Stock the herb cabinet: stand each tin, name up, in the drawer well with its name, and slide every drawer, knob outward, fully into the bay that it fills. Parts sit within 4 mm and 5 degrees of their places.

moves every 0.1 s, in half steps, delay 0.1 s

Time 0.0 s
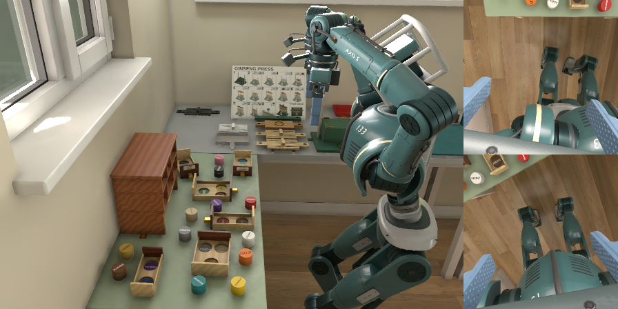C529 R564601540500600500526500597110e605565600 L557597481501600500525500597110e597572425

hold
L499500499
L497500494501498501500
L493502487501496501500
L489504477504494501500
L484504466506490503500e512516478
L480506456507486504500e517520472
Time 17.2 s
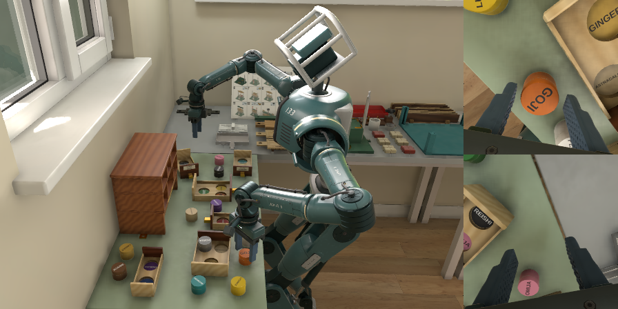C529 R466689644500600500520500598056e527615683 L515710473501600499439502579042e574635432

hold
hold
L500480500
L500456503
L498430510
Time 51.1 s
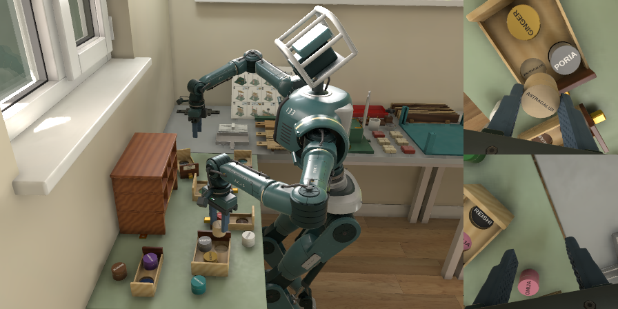C529 R466688644500600500520500598056e527615683 L496697485501600499431501572041e550635434

L504530493
hold
L500500500
hold
L500502500
L500512500
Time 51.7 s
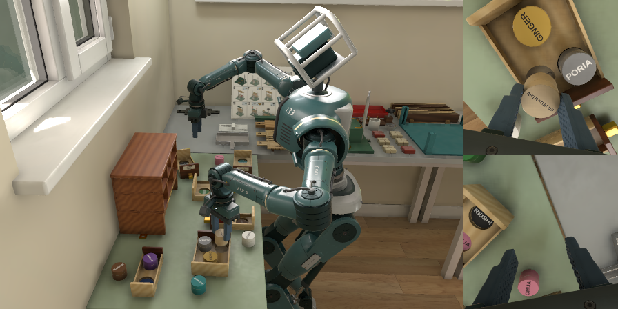C529 R466689644500600500520500598056e527615683 L496701484501600498431502572041e550636434

L500524500
L499532501
L500532500
L500524500
L500516500500500500510
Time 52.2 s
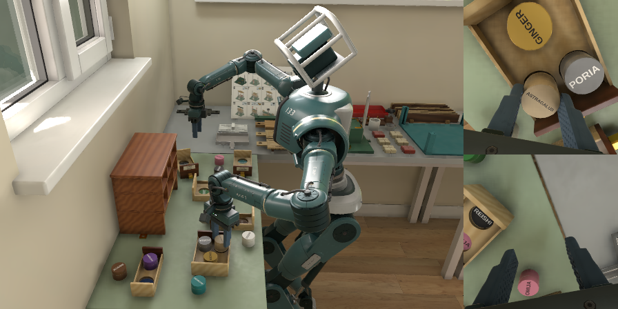C529 R466689644500600500520500598056e527615683 L496708484501600498431502573041e549637434

L500508500500500500505
L500504500
hold
hold
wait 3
L501482501
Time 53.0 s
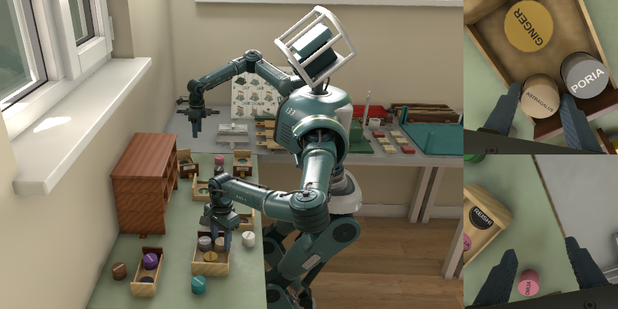C529 R466689644500600500520500598056e527615683 L496709484501600498431502573046e549637434

L506462503501500499500
L522442509507498493500
L545438518513494487500
L566454528517492483500
L579482532522492479510
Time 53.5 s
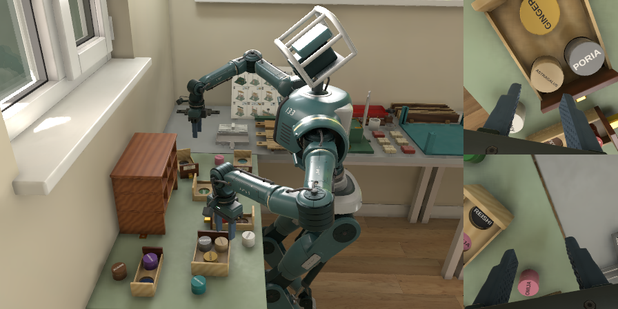C529 R466689644500600500520500598056e527615683 L505696488508599507429501570046e555635433

L576510532522494479500
L563528528519494482500
L542538518510496487500
L521538507504498493500
L506524503
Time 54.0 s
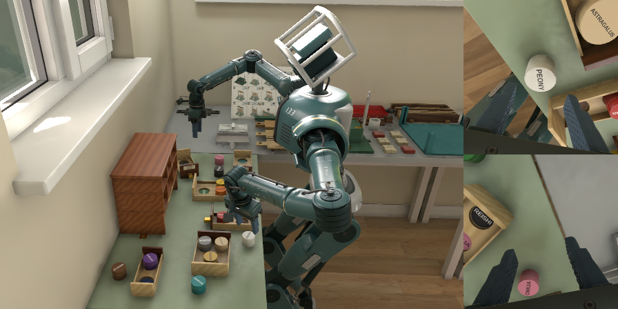C529 R466689644500600500520500598056e527615683 L519702494520596520426502567056e561635432

L500510500
L500502500
hold
L500500500
L500512500
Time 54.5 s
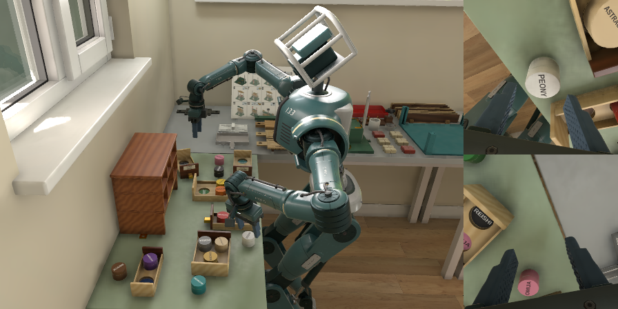C529 R466689644500600500520500598056e527615683 L519704494521596521426502567056e561636432

L500522500
L500524500
L500520500501500501475
L500514500
L499506499500500500500
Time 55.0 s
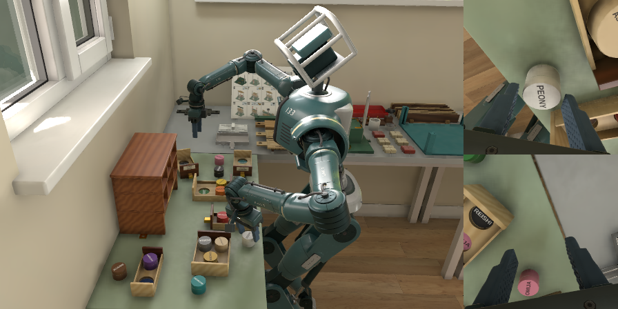C529 R466689644500600500520500598056e527615683 L519709494520596521426501567042e560636432

hold
hold
L500480500
L500454503
L498426513
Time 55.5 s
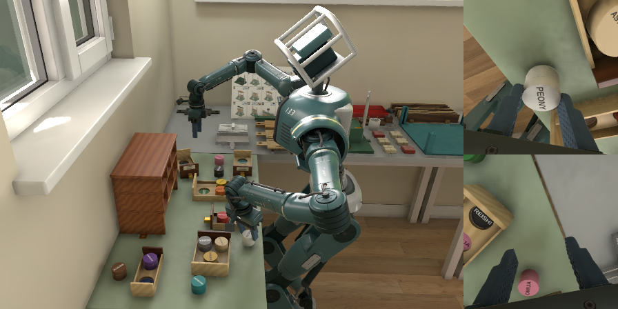C529 R466689644500600500520500598056e527615683 L519703495520596521426501567040e561636432

L500412528
L500428561
Re500500500 L501458591e409492518
L498482607501502499500
L498494610500502500500
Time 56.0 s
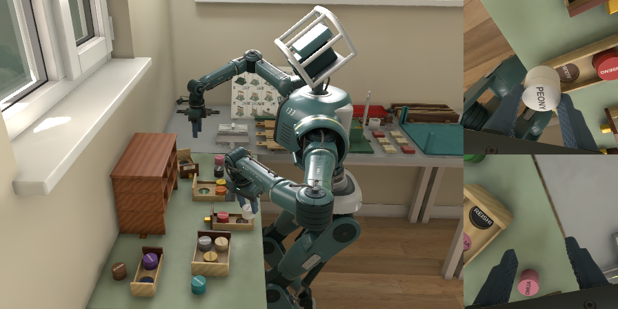C529 R465689644500600500520500598056e527615683 L518690512520596520426501567040e545634435

L501500613
L500500612501502501500
L498500613e385498586
L499502615503502500500e395496593
L499502615e406496602
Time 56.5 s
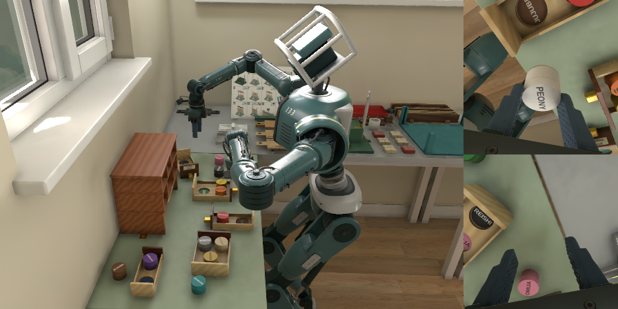C529 R465688644500600500520500598056e527615683 L518690541520596519427501569040e513633456

L498500613
L498500613
L499500615501502501500
L499500615
L498500616
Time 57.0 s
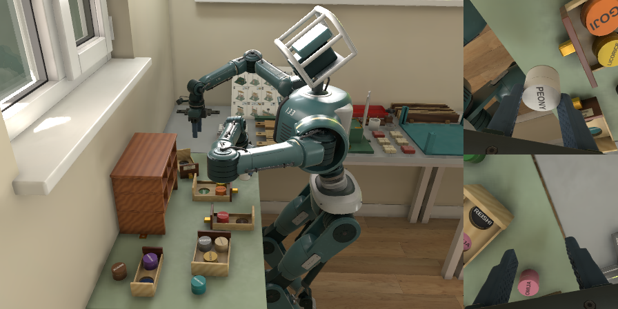C529 R465689644500600500520500598056e527615683 L517690571520596519428501570040e495633486

L498500613503500500500
L498500613503502500500e487502613
L499500615e497500615
L498504613e504502608
L497518595
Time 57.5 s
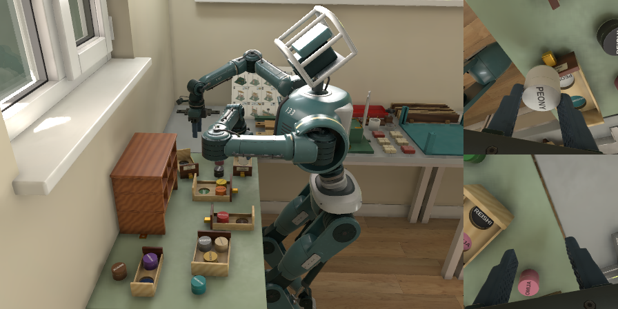C529 R466689644500600500520500598056e527615683 L517690600520596519429501570040e492634516

L497534572
L498544541
L498546516501502499500
L499530504
L500512500500500500500
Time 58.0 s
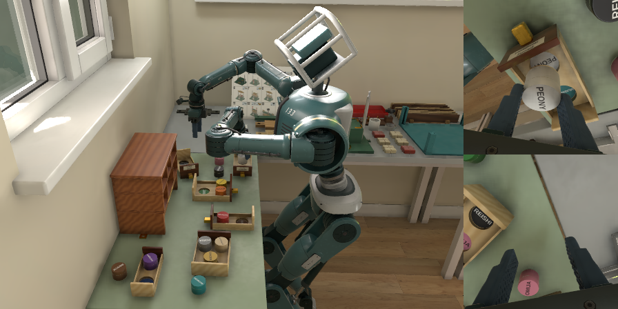C529 R465689644500600500520500598056e527615683 L516700610520596519430501571040e493640526

R500500500
hold
L500502500
L499512501
L500524503
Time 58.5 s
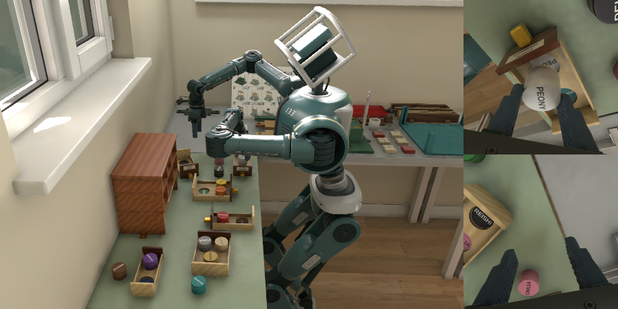C529 R465689644500600500520500598056e527615683 L516702610520596519429501571040e493640526

L501530501
L500530500501500501500
L500524500
L500516500500500500510
L500510500500500500506
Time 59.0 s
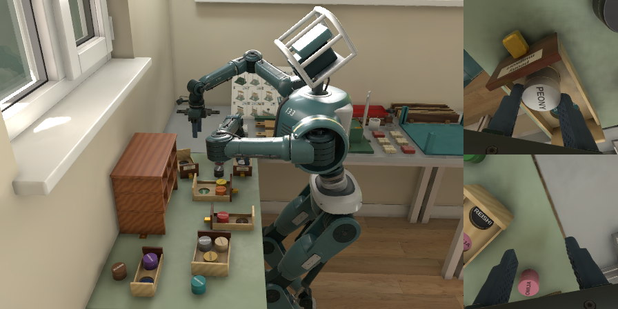C529 R465689644500600500520500598056e527615683 L516708610520596519430500571040e494644526

hold
L500502500
hold
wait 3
R483502494501500504500 L500476500
R463506491501500507500 L497454494e494466491
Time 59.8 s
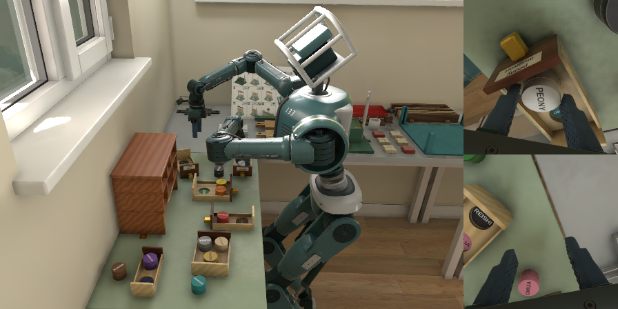C529 R465689644500600500520500598056e526615683 L517708610520596519430500571046e494644526

R439510483503500511500e464496468 L488440470499502501500e493458470
R421512479504500516500 L478442440497504503510e488462447
R410512473504500518500 L467460415496506504500e489474422
R407514473502500520500 L464482399496506504500e492480408
R407516473504500521500 L461492393496508504500
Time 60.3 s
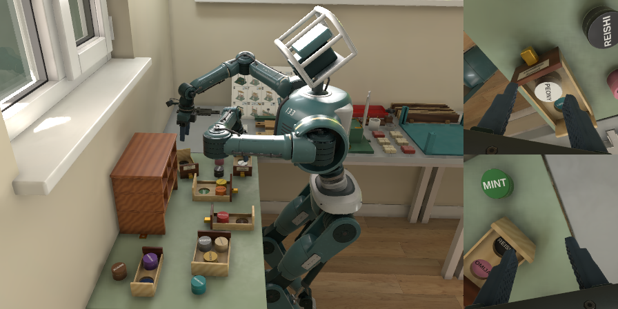C529 R447691639487599503520500598056e514616672 L511695597518597517432500573056e491635510

R410520476504500521500 L459494392493508504500
R424526479503502517500 L461494393493508504500
R441538485503502514500 L461496393494508506500
R463542491501500510500 L461496393494506506500
R482538495 L461494393494506506500e531484409
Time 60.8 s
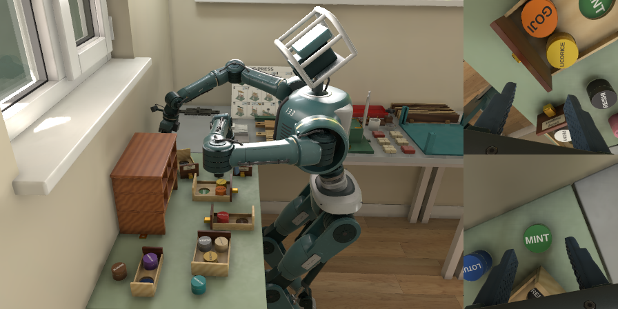C529 R427699633473596506521500598056e505623661 L501694568515598512437500578056e496633484

R494524500 L461494393494508506500e537482414
L461494393494508506500
L461494393494506506500
L459494395494506506500
L459496395494508506500
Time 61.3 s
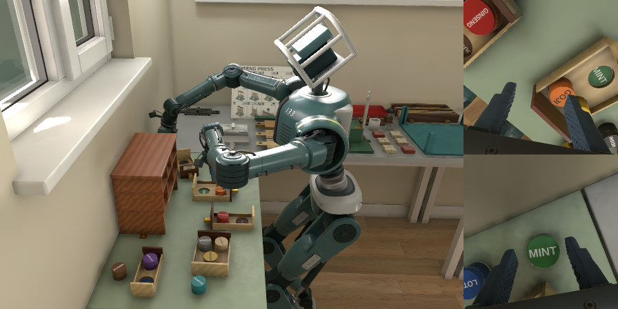C529 R426703633472596506520500598056e505625661 L490692537510599506442501582056e508630462

L459494392494508506500
L461494393494506506500e553490446
L461494393494506506500
L459494395496508507500
L459494395497508506500
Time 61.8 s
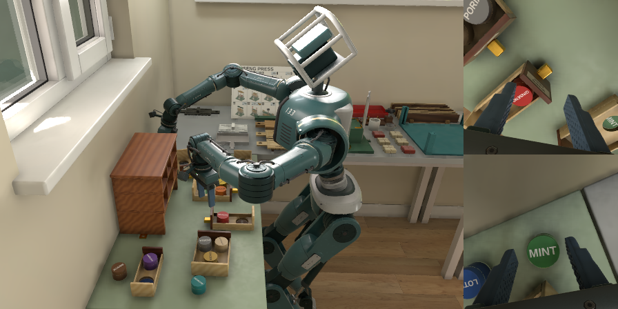C529 R426703633472596506520500598056e505625661 L481690511506600502447502585056e522630447

L461494393496506504500
L462494398494506506500
L470496417496506507500
L478498440
L488500467499502501500
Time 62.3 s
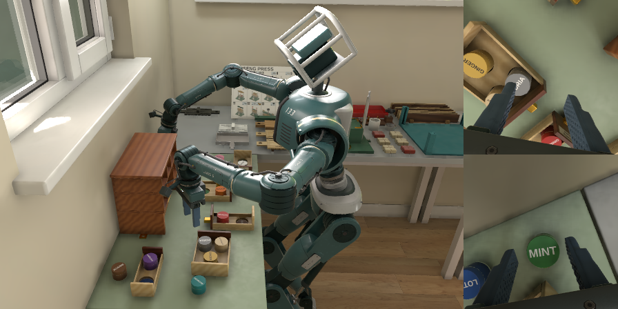C529 R426703633472596506520500598056e505625661 L472689486502600499452501588056e532631441

hold
hold
hold
hold
R501514499
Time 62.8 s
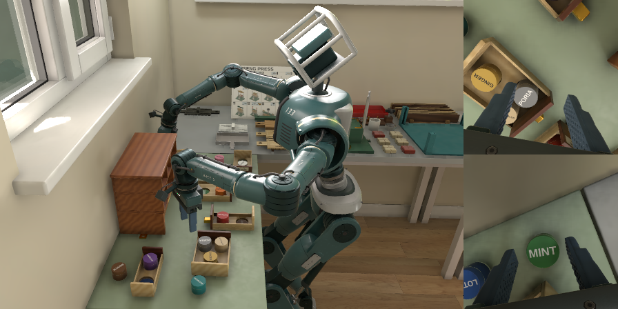C529 R426703633472596506520500598056e505625661 L471689483502600499453502588056e532631441

R504526499
R503530500
R500524500500500500475
R500514500
R500506500
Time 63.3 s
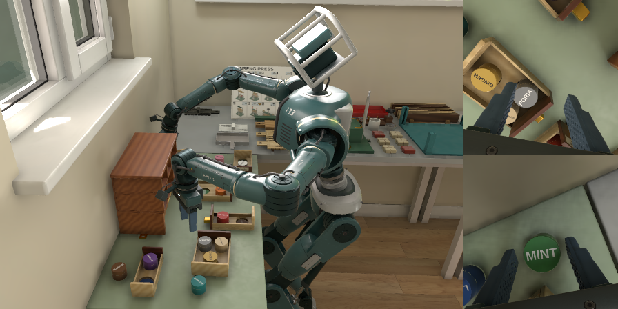C529 R426709633472596506520500598051e504628660 L471689483502600499453502588056e532631441

hold
hold
hold
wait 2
R501480501
R501454499
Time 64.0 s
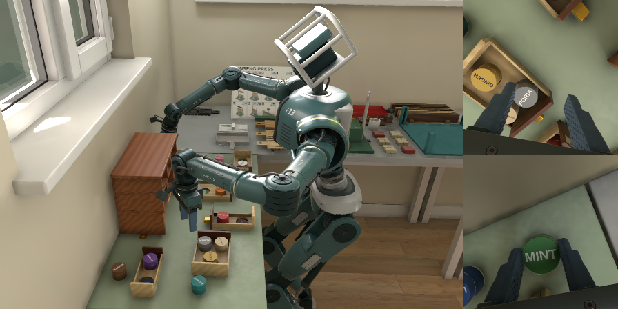C529 R426708633472596506520500598040e504627661 L471689483502600499453502588056e532631441

R509422486501500501500 L500498500
R522412468e513444504
R539428443e511442497
R556458423
R568482415
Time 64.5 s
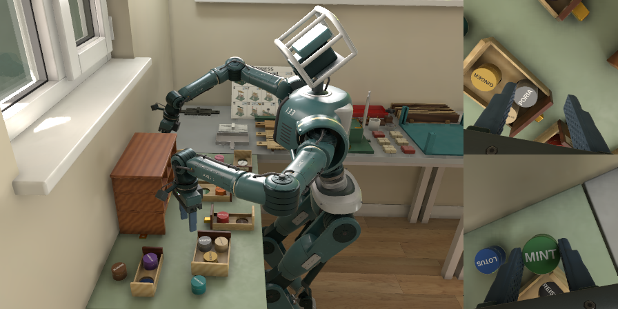C529 R432691624471595506520500598040e507614661 L471689483502600499453502588056e532631441

R575494416500502500500
R581500419
R582502421
R581502419499500499500e493474467
R579500418499502499500
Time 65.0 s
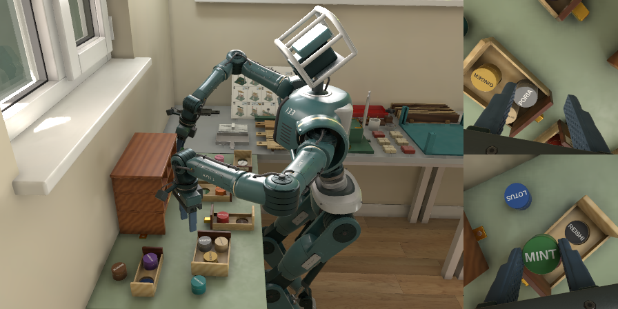C529 R453690603470595507521500598040e507607656 L471689483502600499453502588056e532631441

R576500415
R571500412500502497500
R564500408
R554504403
R538518410
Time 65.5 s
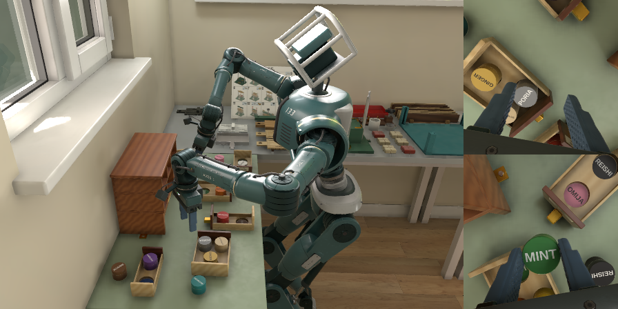C529 R472689579471596507523499597040e502604639 L471689483502600499453502588056e532631441

R524532427e481516426
R511544456e485520450
R503546483
R500530497
hold
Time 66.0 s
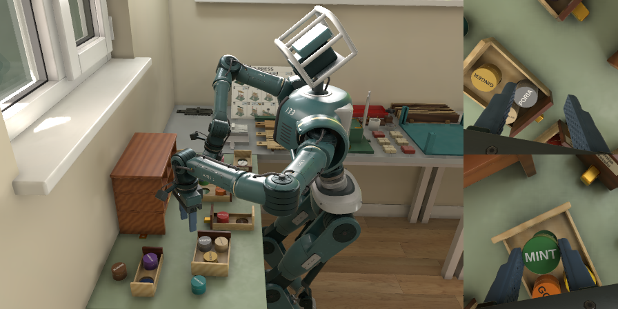C529 R477699566472596507523499597040e499609627 L471689483502600499453502588056e532631441

hold
R500500500500502500500
hold
hold
R499512501
